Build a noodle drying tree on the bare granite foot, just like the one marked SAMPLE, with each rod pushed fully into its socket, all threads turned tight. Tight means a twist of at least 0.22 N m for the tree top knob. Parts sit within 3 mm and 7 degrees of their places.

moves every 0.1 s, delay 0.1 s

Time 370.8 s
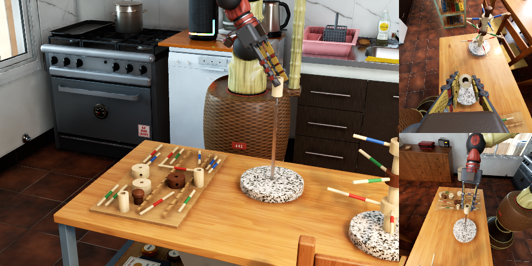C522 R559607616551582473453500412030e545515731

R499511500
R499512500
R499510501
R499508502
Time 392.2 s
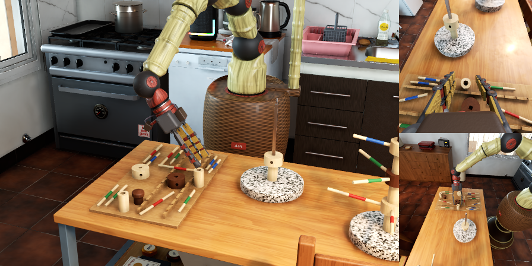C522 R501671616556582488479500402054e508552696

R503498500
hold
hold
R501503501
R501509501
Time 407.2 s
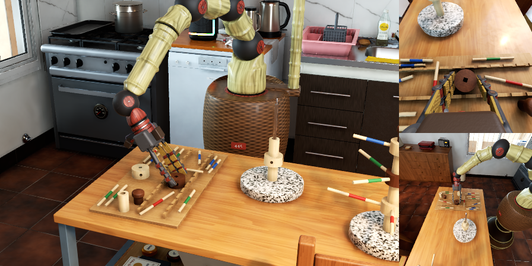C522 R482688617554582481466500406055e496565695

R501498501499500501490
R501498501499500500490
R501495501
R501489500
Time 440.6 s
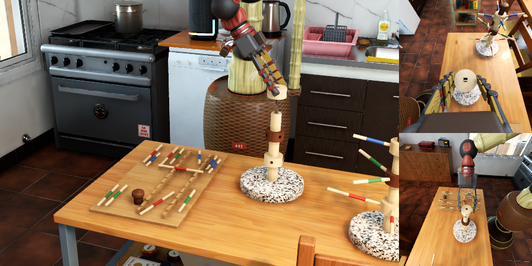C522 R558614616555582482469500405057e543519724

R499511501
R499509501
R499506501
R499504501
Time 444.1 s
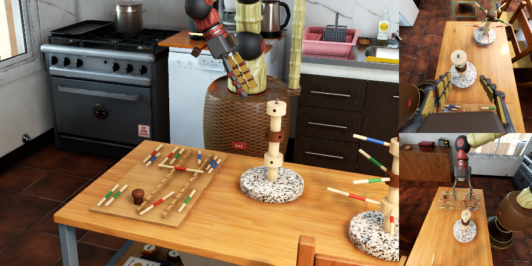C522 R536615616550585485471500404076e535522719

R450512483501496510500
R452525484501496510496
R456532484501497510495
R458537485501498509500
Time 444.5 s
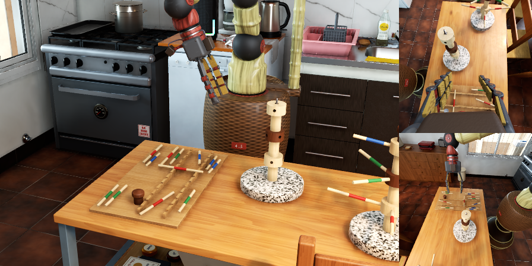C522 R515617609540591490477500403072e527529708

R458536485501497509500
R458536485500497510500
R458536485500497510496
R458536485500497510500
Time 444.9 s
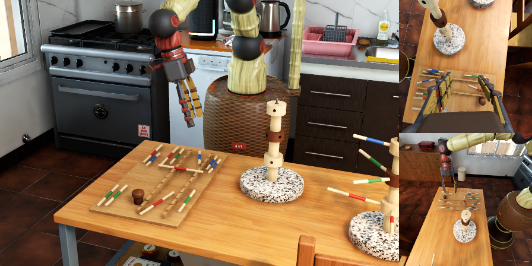C522 R494634602527596494482499402068e520540698

R458536485501497509500
R458537484501497509500
R458537484501497510497
R458537485500497510500
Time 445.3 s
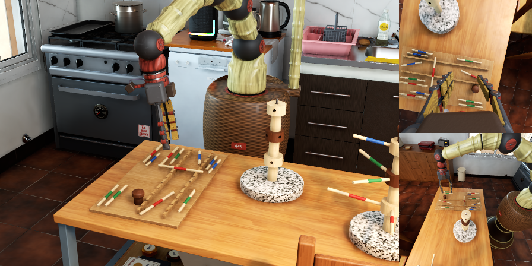C522 R477649595516599498487500401064e513553688

R460535485500497510500
R465536488500498508500
R473534490500498507500
R486527495
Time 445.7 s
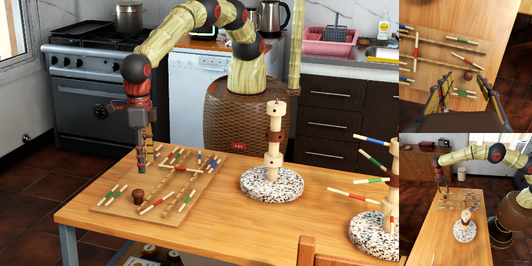C522 R460664589504600500491500400061e506569680

R497515498
R502507500
R502503501
hold
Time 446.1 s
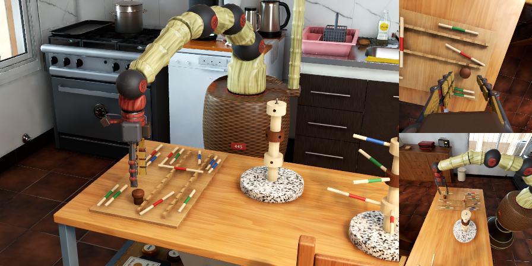C522 R456673588501600500492500400061e505575677

R501500500
hold
hold
hold
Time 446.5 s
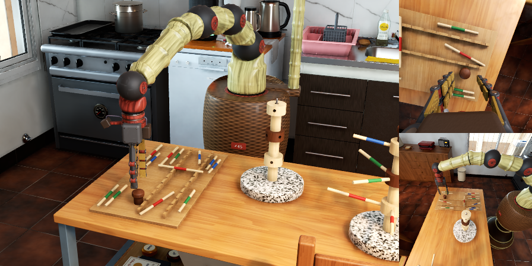C522 R455674588500600500492500400061e504575677

hold
R502498502
R503498502
R503498501
hold
R502498501
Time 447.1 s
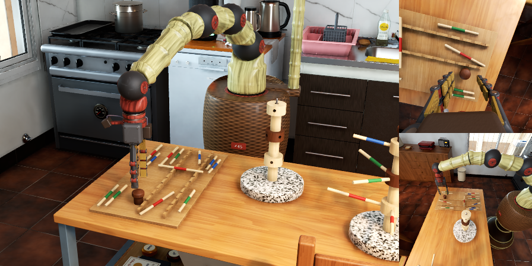C522 R456674588500600500492500400061e505575677

hold
R501499502
R501504502
R501510502
R501518502500500501500
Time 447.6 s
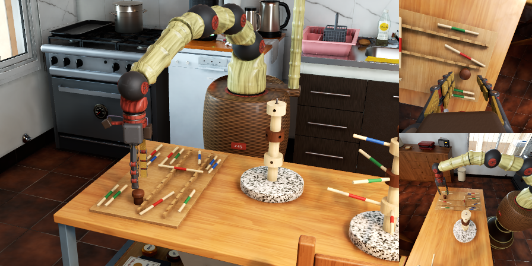C522 R456674588500600500492500400061e505575677

R501521502
R502519502
R501513502
R501508501
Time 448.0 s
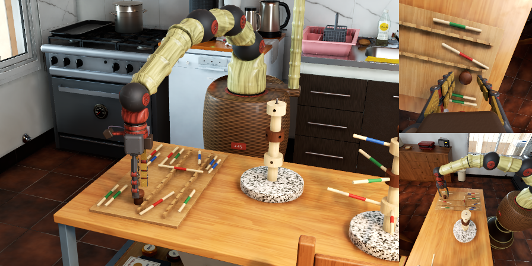C522 R456683588500600500492500400061e504579676

R501505501
R501502501
hold
R501498501500500500460
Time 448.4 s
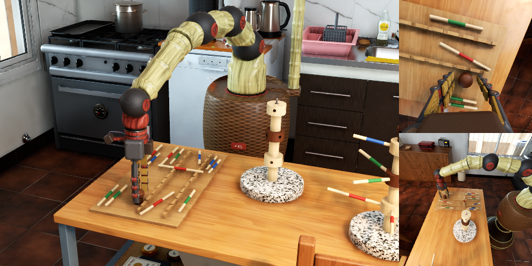C522 R456686588500600500492500400061e504581676

R501498501500500500460
R501498501500500500460
hold
hold
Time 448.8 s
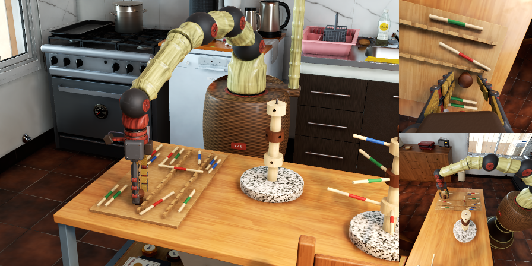C522 R456686588500600500492500400061e504581676

R501498502500500500460
R501498502500500500460
R501498501500500500460
R501498501500500500490
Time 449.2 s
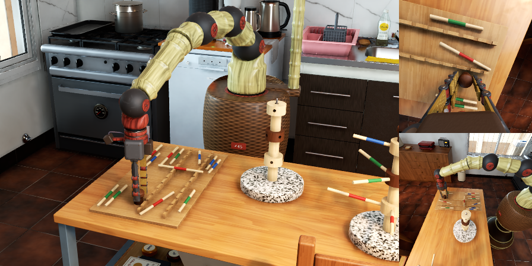C522 R456686588500600500492500400037e504581676

R501498501500500500490
R501497501500500500490
R501492501
R502486501
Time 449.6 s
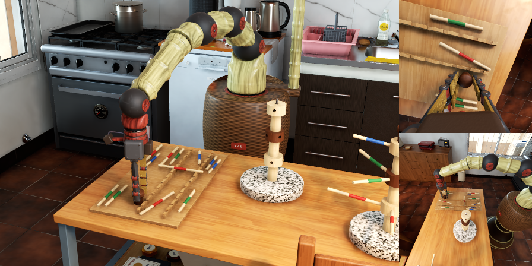C522 R456686588500600500492500400035e504581676

R502472502
R504459502500499501500
R513451504500495501500
R526453508500491500500
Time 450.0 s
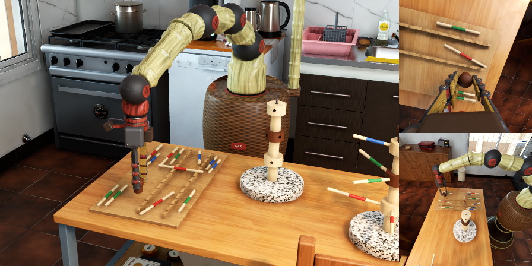C522 R457674588499600500493500400035e505575677

R537459511500486500500
R544464513501483500500
R548468514501482499500
R548468514501482499500
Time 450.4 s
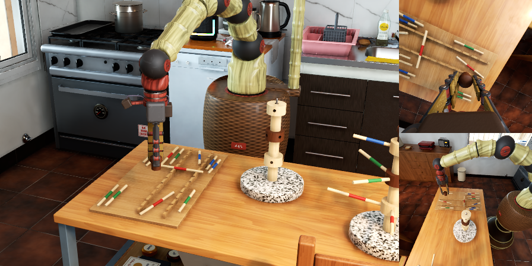C522 R473658593499600499514499401035e514558684

R547468514501482499500
R547469514501481499500
R547469513501481499500
R547468513501481500500
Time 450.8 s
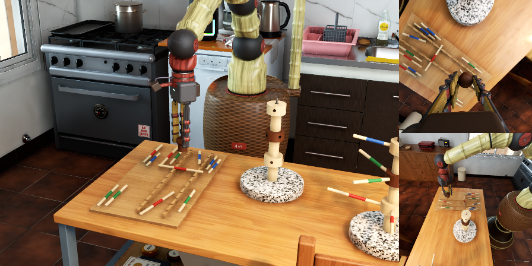C522 R490647597499600499536499407035e525544692

R548468514501482500500
R547468514501482499500
R547469514501482499500
R546469514501481499500
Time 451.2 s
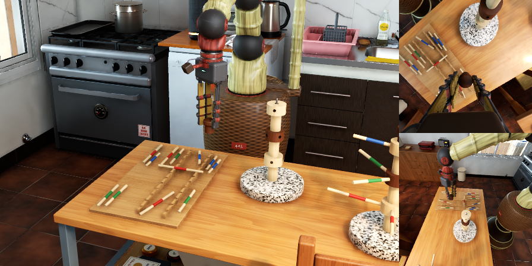C522 R509634602499600499559500419035e536533700

R546469514501481499500
R546468514500481499500
R546468514500482499500
R546468514501482499500
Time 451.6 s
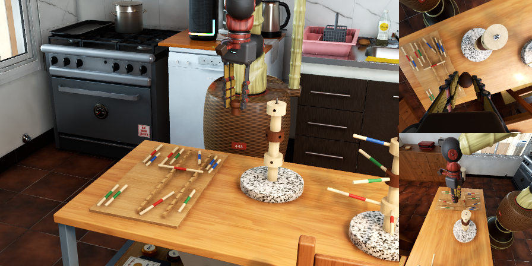C522 R529622607499600499578500438035e545526709

R545469513501482500500
R544472512501483500500
R539482512501487499500
R533495511500492499500
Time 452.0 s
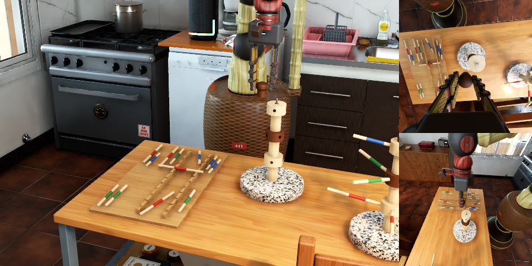C522 R550609612499600499592501462035e552520716

R522504508
R514505505
R507502503
R504501502
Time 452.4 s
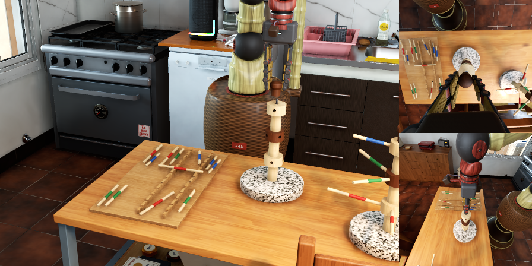C522 R559610615499600500594501466035e555519718

R502500502
hold
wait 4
R498498502
R497498502
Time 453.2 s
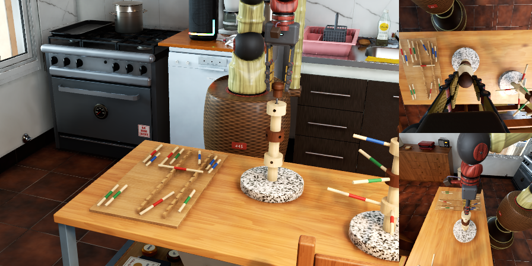C522 R560611615500600499594500466035e556519718

hold
hold
R499499501
hold
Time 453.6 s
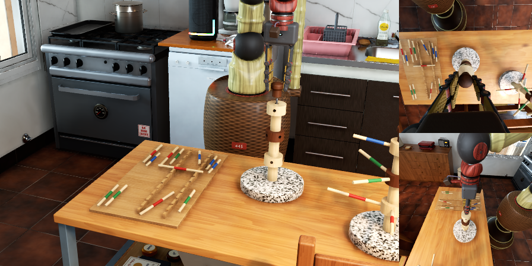C522 R560611615500600499594500466035e555519719

R499499501
R500501502500500499500
R500503502
R500504502
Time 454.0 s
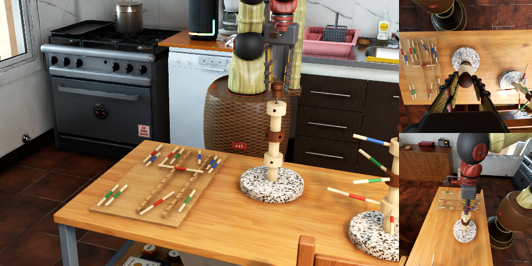C522 R560612615500600500594500466035e555520718

R500503501
R500503501
R499502502
R499500502
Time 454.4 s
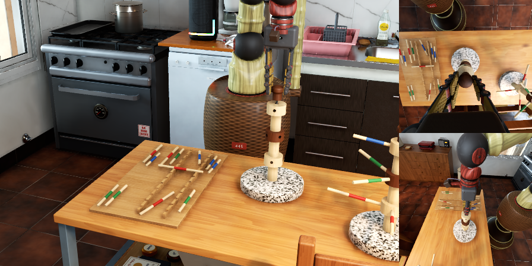C522 R560614615500600500594500466035e555520718

hold
hold
hold
R499501501
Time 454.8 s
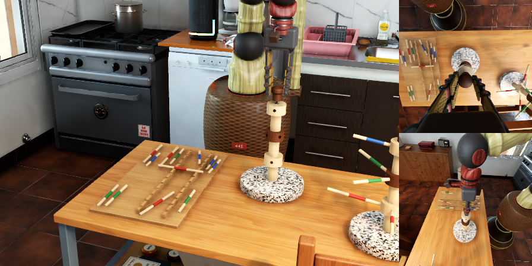C522 R560614615500600500594499466035e555520718

R499503501
R499504502
R499503502500504500500
R499501502500522500500
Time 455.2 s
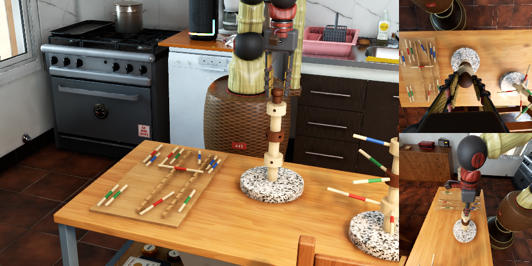C522 R560616615500600500594500466035e555520717

R499501501500542500500
R499501501500553499500
R499501502500556499500
R499501502500556500500
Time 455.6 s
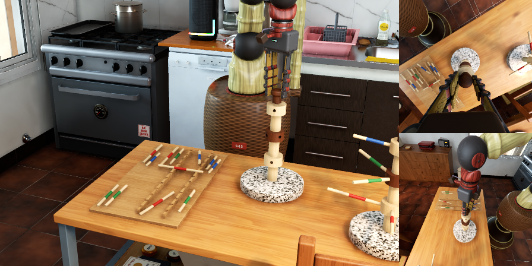C522 R560616615500600500559499419035e555520717

R499501502500556500500
R499501502500556499500
R499501502500556499500
R499501502500556499500
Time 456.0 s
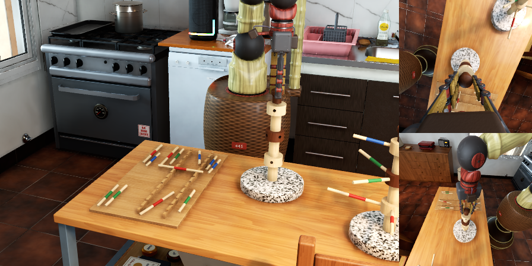C522 R560616615500600500484500401035e555520717

R499501502500556500500
R499501502500556500500
R499501502500556499500
R499501502500556499500
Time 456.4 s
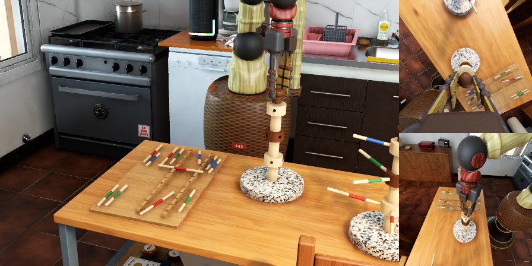C522 R560616615500600500424500435035e555520717

R499501502500556500500
R500500502501556499500
R500500502500556499500
R500500502500556499500
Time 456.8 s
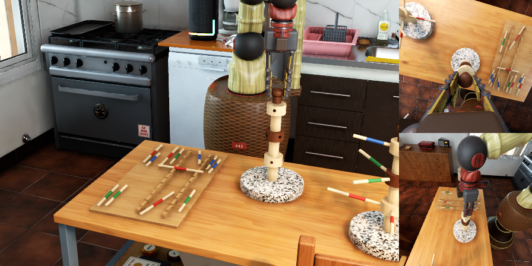C522 R560616615500600500402500519035e555520717

R500500502500556499500
R500500502500557499500
R500500502500557499500
R500500502500556499500
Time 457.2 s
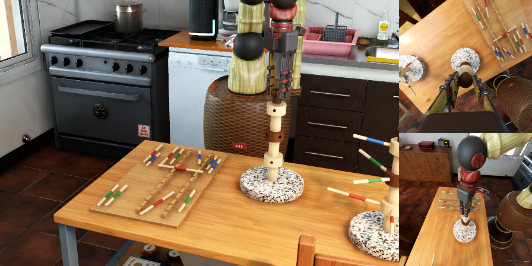C522 R560616615500600500445500584035e555520717

R500500502500556499500
R500500502500556500500
R500500502500556500500
R500500502500556500500
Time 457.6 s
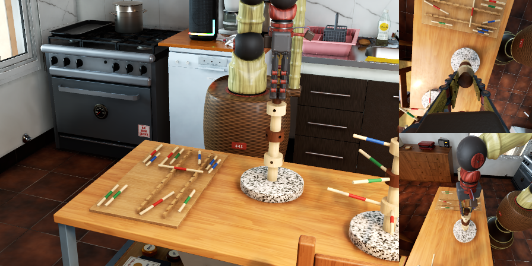C522 R560616615500600500521500598035e555520717

R499500501500556500500
R499500501500556500500
R499500502499552500500
R499500502499534500500
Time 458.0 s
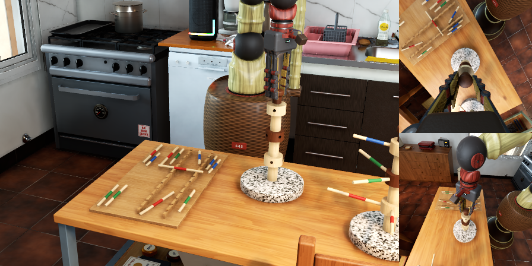C522 R560616615500600500585500553035e555520717

R499500501500514500500
hold
hold
R499500502500500500511
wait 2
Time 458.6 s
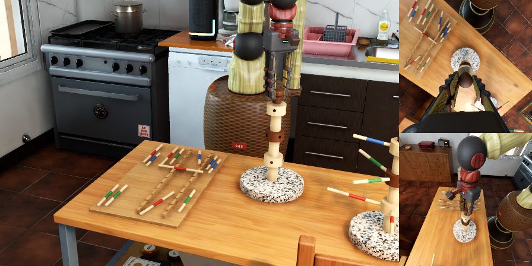C522 R560616615501600500594499535035e555520717

hold
hold
hold
R500498501500496500500
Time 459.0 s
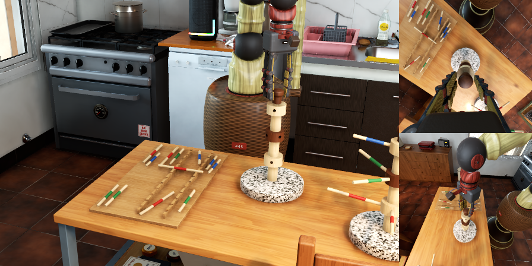C522 R560617615500600500594499535047e555520717

R500498501500478500500
R499498501500457500500
R499498502500446500500
R499498502500444500500
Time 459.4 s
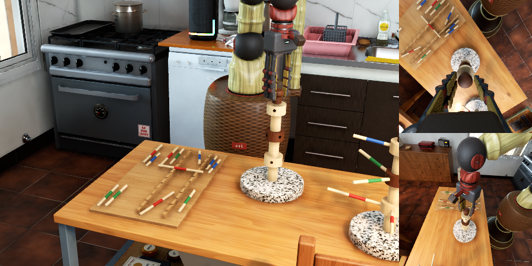C522 R560617615500600500579500561046e555520717

R499498502500444500500
R499498501500444499500
R499499501500444499500
R499499501499444500500
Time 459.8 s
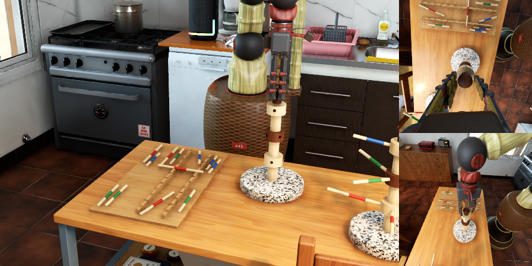C522 R560616615500600500520500598046e555520717

R499499502499444500500
R499498502500444500500
R499498501500444500500
R499498501500444500500
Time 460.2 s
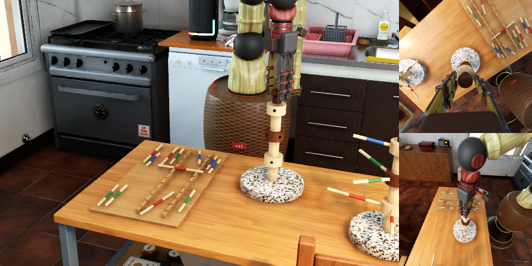C522 R560617615501600500435500576046e555520717

R499498502500444500500
R499498502500444500500
R499498501500444500500
R500499501499444500500
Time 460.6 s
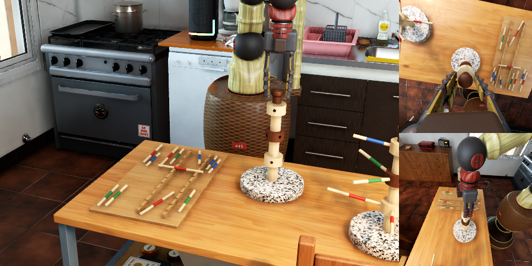C522 R560616615501600500400501506046e555520717

R500499501499444500500
R499498502500444500500
R499498502500444500500
R499499501500444500500
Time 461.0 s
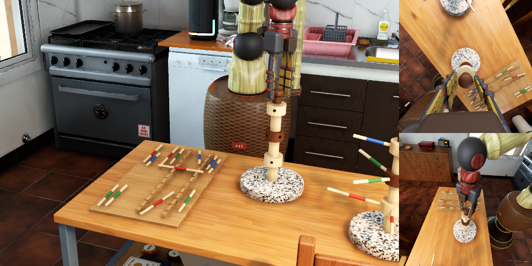C522 R560616615501600500427501432046e555520717

R499499501499444500500
R499498501499444500500
R499498502500444500500
R499498502500444500500
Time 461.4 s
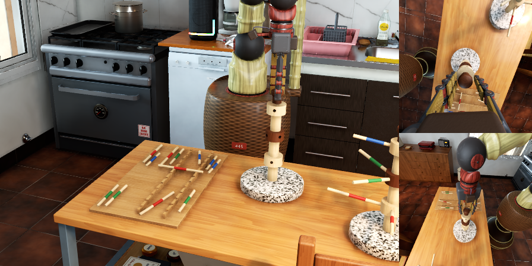C522 R560617615501600500489500401046e555520717

R500498501500444500500
R499498502499444500500
R499498502499444500500
R499498502500448500500
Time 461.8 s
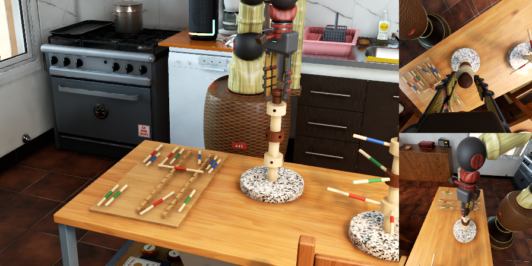C522 R560616615501600500564500423046e555520717

R499499501500466500500
hold
R498499501
hold
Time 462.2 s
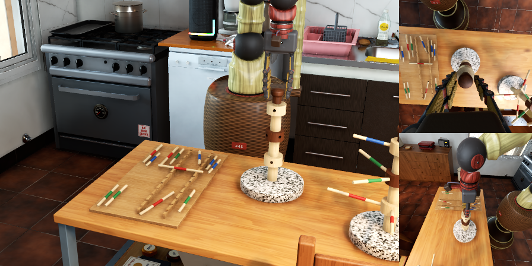C522 R560617615500600500596500474046e555520717

R499498502500500500460
R499499502500500500460
R499499502500500500460
R499498501
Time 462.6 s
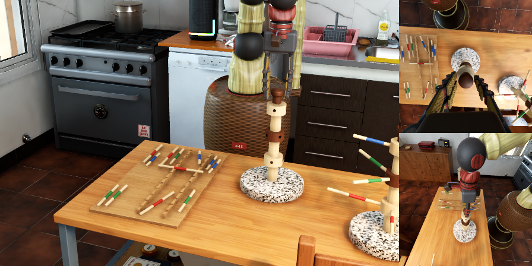C522 R560617615500600500596500473046e555520717

hold
R500498501500500500460
hold
R498498502
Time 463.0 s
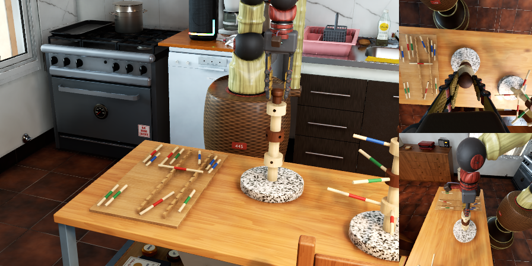C522 R560617615500600500596500473036e555520717

hold
hold
R498498502500512500500
R498498502500534500500
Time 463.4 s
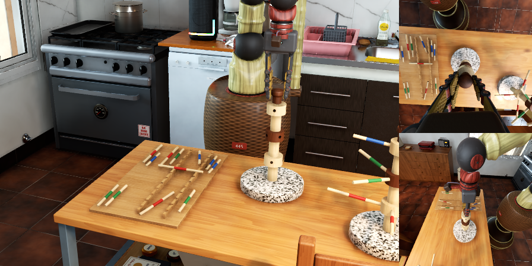C522 R560617615501600500596500472035e555520717

R498498502500550500500
R498498502500556500500
R498498502500557500500
R498498502500557500500
